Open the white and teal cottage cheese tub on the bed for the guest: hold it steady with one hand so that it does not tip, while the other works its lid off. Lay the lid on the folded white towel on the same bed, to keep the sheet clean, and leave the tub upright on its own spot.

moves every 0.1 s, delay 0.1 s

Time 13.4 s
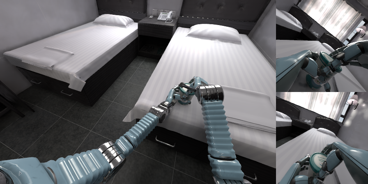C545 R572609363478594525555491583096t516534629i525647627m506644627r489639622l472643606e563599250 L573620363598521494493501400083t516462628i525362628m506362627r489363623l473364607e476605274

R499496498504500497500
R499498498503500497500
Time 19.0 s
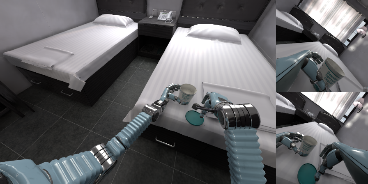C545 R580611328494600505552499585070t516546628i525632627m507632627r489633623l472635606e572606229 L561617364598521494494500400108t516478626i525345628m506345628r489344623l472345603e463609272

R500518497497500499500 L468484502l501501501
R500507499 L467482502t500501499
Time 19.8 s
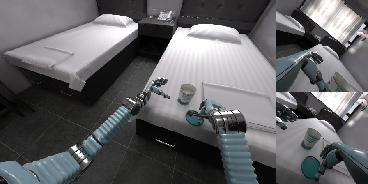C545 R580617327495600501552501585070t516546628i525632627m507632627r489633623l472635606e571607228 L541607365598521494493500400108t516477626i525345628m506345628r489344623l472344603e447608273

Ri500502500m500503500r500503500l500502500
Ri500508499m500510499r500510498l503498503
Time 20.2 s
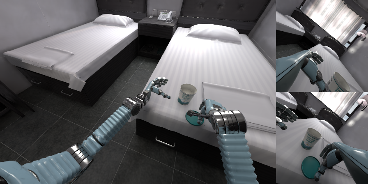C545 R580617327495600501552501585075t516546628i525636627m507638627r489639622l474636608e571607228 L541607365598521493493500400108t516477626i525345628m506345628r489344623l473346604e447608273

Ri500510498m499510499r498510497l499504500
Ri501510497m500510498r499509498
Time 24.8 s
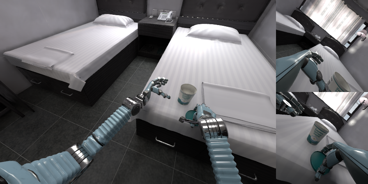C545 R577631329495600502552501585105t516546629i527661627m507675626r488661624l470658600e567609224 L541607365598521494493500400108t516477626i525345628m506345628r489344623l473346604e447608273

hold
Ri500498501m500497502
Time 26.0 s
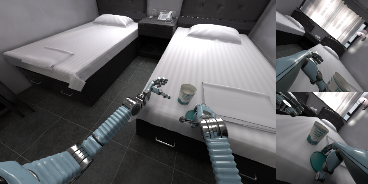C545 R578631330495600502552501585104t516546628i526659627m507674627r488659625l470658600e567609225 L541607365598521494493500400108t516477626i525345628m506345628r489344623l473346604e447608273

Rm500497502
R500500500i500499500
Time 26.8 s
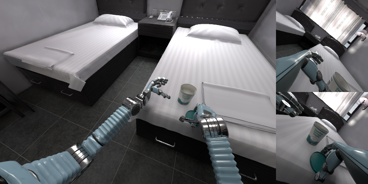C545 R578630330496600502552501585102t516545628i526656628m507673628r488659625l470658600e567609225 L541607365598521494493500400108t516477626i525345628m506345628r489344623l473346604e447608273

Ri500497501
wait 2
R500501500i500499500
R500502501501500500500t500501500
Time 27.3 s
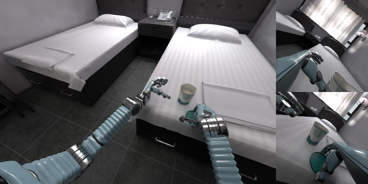C545 R578630330496600502552501585102t516545628i526655628m507672628r488659625l470658600e567609225 L541607365598521494493500400108t516477626i525345628m506345628r489344623l473346604e447608273

R501502501
Rm500497502
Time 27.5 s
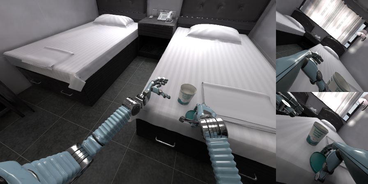C545 R578631330496600504552499585102t516545628i526655628m507671629r488659625l470658600e567609224 L541607365598521494493500400108t516477626i525345628m506345628r489344623l473346604e447608273

hold
hold
hold
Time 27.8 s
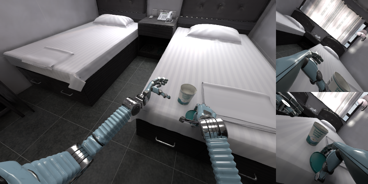C545 R578630330496600504552499585101t516545628i526655628m507671629r488659625l470658600e567609224 L541607365598521494493500400108t516477626i525345628m506345628r489344623l473346604e447608273

R500501500
hold
R500500500
hold
R500499500
R500498501
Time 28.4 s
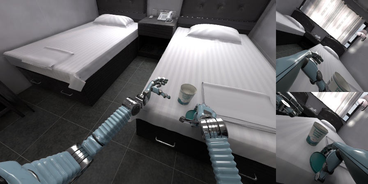C545 R578630330496600503552499585101t516545628i526655628m507671629r488659625l470658600e567609225 L541607365598521494493500400108t516477626i525345628m506345628r489344623l473346604e447608273

R500498501
R500497500
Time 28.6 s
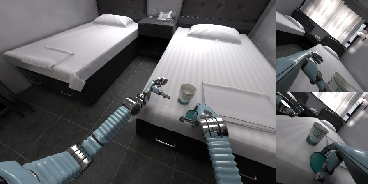C545 R578630331496600503552500585101t516545628i526655628m507670630r488659625l470658600e567609225 L541607365598521494493500400108t516477626i525345628m506345628r489344623l473346604e447608273

R500496500
hold
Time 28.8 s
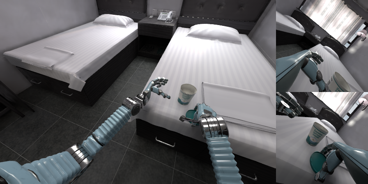C545 R578629331496600503552500585101t516545628i526655628m507669630r488659625l470658600e567609225 L541607365598521494493500400108t516477626i525345628m506345628r489344623l473346604e447608273

R500497500
hold
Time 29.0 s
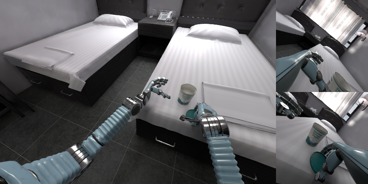C545 R578629331496600503552500585101t516545628i526655628m507669630r488659625l470658600e567609226 L541607365598521494493500400108t516477626i525345628m506345628r489344623l473346604e447608273

hold
hold
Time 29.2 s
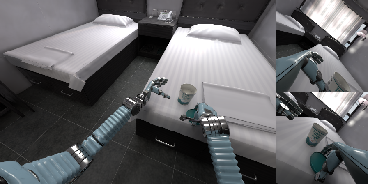C545 R578629331496600503552500585101t516545628i526655628m507669630r488659625l470658600e567609226 L541607365598521494493500400108t516477626i525345628m506345628r489344623l473346604e447608273

R503490502e507496504
R506481504
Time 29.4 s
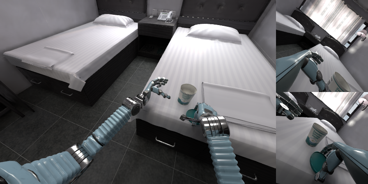C545 R578628331495600503552500585101t516545628i526655628m507669630r488659625l470658600e569608226 L541607365598521494493500400108t516477626i525345628m506345628r489344623l473346604e447608273

R510480506
R517484507501501500500
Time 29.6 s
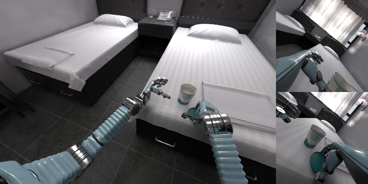C545 R580624332496600503552500585101t516545628i526655628m507669630r488659625l470658600e570607229 L541607365598521494493500400108t516477626i525345628m506345628r489344623l473346604e447608273

R524489508501502501500
R529493508501503502500
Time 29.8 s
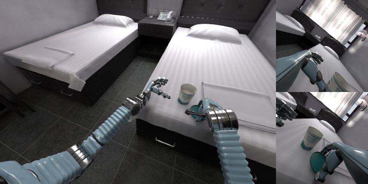C545 R584620334495600504553499585101t516545628i526655628m507669630r488659625l470658600e573605231 L541607365598521494493500400108t516477626i525345628m506345628r489344623l473346604e447608273

R533494510502503501500
R536494511502503501500
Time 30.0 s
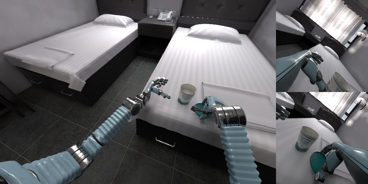C545 R591619336494600504555500584101t516545628i526655628m507669630r488659625l470658600e575603233 L541607365598521494493500400108t516477626i525345628m506345628r489344623l473346604e447608273

R539495512502503501500
R541497512502503501500
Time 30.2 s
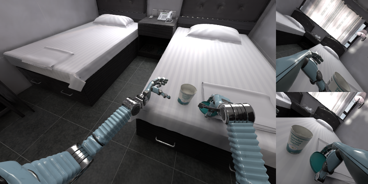C545 R599618339493600505556500583101t516545628i526655628m507669630r488659625l470658600e579600235 L541607365598521494493500400108t516477626i525345628m506345628r489344623l473346604e447608273

R541498513502503501500
R542498514502503501500
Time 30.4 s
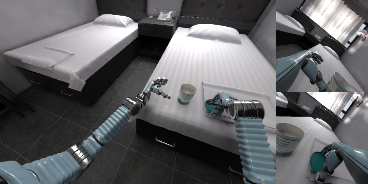C545 R608618342492599507558499581101t516545628i526655628m507669630r488659625l470658600e582597237 L541607365598521494493500400108t516477626i525345628m506345628r489344623l473346604e447608273

R541499514502503501500
R539502513
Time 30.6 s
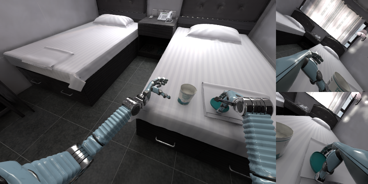C545 R617618345490599507560500580101t516545628i526655628m507669630r488659625l470658600e585593241 L541607365598521494493500400108t516477626i525345628m506345628r489344623l473346604e447608273

R534507511500502498500
R528513510498502497500
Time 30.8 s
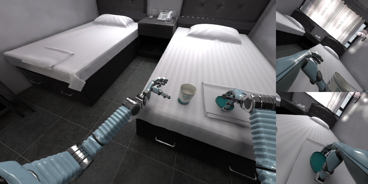C545 R626618348490599508561500580101t516545628i526655628m507669630r488659625l470658600e587590244 L541607365598521494493500400108t516477626i525345628m506345628r489344623l473346604e447608273

R517516507497501496500
R508515504497501496500
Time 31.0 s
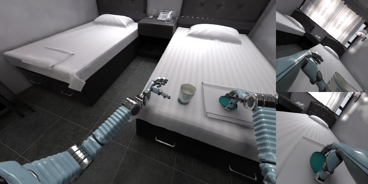C545 R631622350492600506561500579101t516545628i526655628m507669630r488659625l470658600e588587247 L541607365598521494493500400108t516477626i525345628m506345628r489344623l473346604e447608273

R502510501
hold
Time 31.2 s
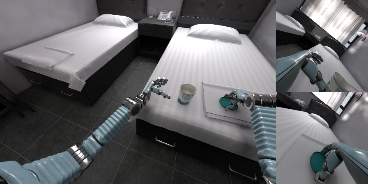C545 R633625350494600503562501579101t516545628i526655628m507669630r488659625l470658600e587587248 L541607365598521494493500400108t516477626i525345628m506345628r489344623l473346604e447608273

hold
hold
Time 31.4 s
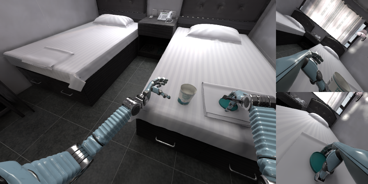C545 R633625350495600504562500579100t516545628i526655628m507669630r488659625l470658600e587587248 L541607365598521494493500400108t516477626i525345628m506345628r489344623l473346604e447608273

Rt500481499i499500499m500485496r500498498l502498503
R500500500t500472497i498500499m500484495
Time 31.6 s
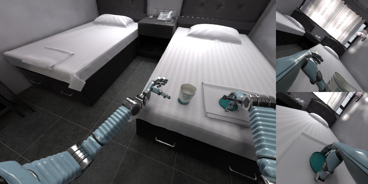C545 R632625350495600504562500579101t516545628i526655628m507668630r488659625l470658600e587587248 L541607365598521494493500400108t516477626i525345628m506345628r489344623l473346604e447608273

Rt501470495m500485495r500497498l502498503
R500499500t501480494m500496498l501498502
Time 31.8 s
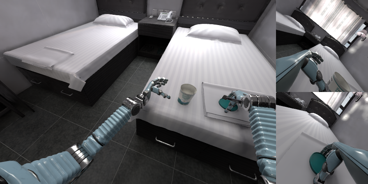C545 R633625350495600504562500578108t516525627i525655627m507654626r488657623l471657602e587587248 L541607365598521494493500400108t516477626i525345628m506345628r489344623l473346604e447608273

Rt500498499m500502501l501499501
Rt499505502m500504502
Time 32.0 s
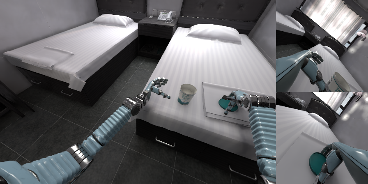C545 R632625350495600504562500578108t517515624i524655627m507652625r488656622l472656603e587587248 L541607365598521494493500400108t516477626i525345628m506345628r489344623l473346604e447608273

Ri501500500
Rt500505502
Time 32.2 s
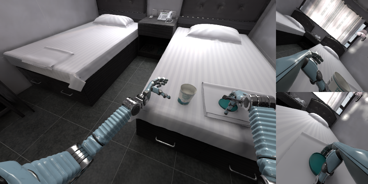C545 R633625350495600504562500578108t516519625i524655627m507655627r488656622l472655603e587587248 L541607365598521494493500400108t516477626i525345628m506345628r489344623l473346604e447608273

Rt500502500
hold
Rt500501500
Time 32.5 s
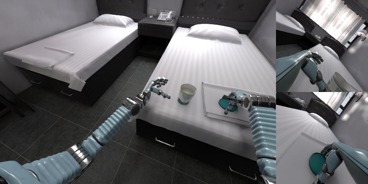C545 R633625350495600504562500578108t516522626i525655627m507655627r488656622l472655603e587587248 L541607365598521494493500400108t516477626i525345628m506345628r489344623l473346604e447608273

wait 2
R500499500
R501499501
R501499502
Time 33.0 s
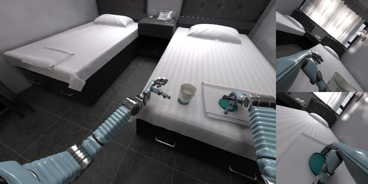C545 R633625351495600504562500578108t516523627i525655627m507655627r488656622l472655603e587587248 L541607365598521494493500400108t516477626i525345628m506345628r489344623l473346604e447608273

R501497501
R500487500
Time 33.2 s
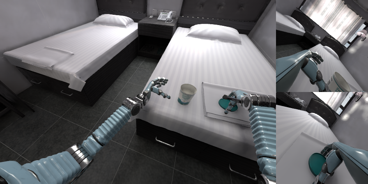C545 R633625351495600504562500578108t516523627i525655627m507655627r488656622l472655603e587586248 L541607365598521494493500400108t516477626i525345628m506345628r489344623l473346604e447608273

R500476499501500500500
R500469497504500502500
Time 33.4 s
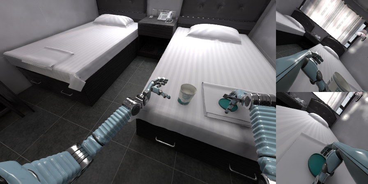C545 R633621351495600504562500578108t516523627i525655627m507655627r488656622l472655603e588586248 L541607365598521494493500400108t516477626i525345628m506345628r489344623l473346604e447608273

R500467494507499505500
R501468491509499507500
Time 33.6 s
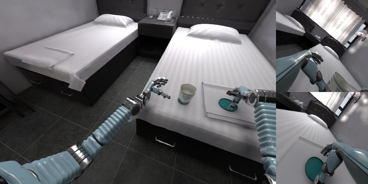C545 R633614350493599508562498578108t516523627i525655627m507655627r488656622l472655603e589586246 L541607365598521493493500400108t516477626i525345628m506345628r489344623l473346604e447608273

R501470489510500508500
R501476491509500507500
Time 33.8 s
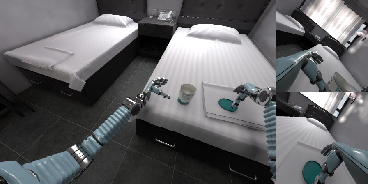C545 R633607349488598515562496579108t516523627i525655627m507655627r488656622l472655603e591587243 L541607365598521493493500400108t516477626i525345628m506345628r489344623l473346604e447608273

R501483493507499505500
R500491496504499503500
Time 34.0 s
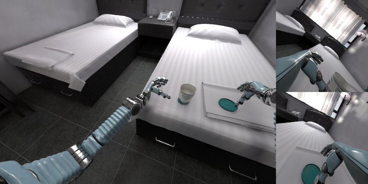C545 R633603347483596521562494578108t516523627i525655627m507655627r488656622l472655603e592587241 L541607365598521493493500400108t516477626i525345628m506345628r489344623l473346604e447608273

hold
hold
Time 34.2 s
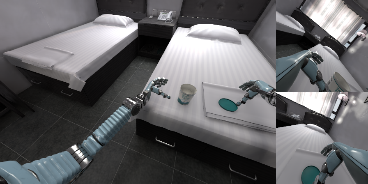C545 R633601347481595523561493579108t516523627i525655627m507655627r488656622l472655603e592588241 L541607365598521494493500400108t516477626i525345628m506345628r489344623l473346604e447608273

hold
R500499500
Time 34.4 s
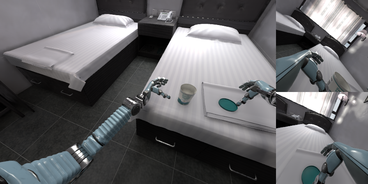C545 R633601346481595523561493579108t516523627i525655627m507655627r488656622l472655603e592588241 L541607365598521494493500400108t516477626i525345628m506345628r489344623l473346604e447608273

hold
hold
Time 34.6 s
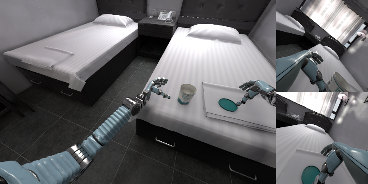C545 R633601347481595523561493579108t516523627i525655627m507655627r488656622l472655603e592588241 L541607365598521494493500400108t516477626i525345628m506345628r489344623l473346604e447608273

hold
hold
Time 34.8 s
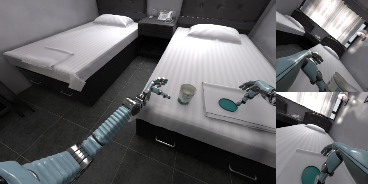C545 R633601347481595523561493579108t516523627i525655627m507655627r488656622l472655603e592588241 L541607365598521494493500400108t516477626i525345628m506345628r489344623l473346604e447608273

hold
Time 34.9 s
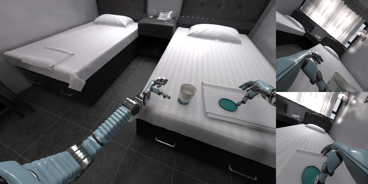C545 R633601347481595523561493579108t516523627i525655627m507655627r488656622l472655603e592588241 L541607365598521494493500400108t516477626i525345628m506345628r489344623l473346604e447608273

hold
hold
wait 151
done
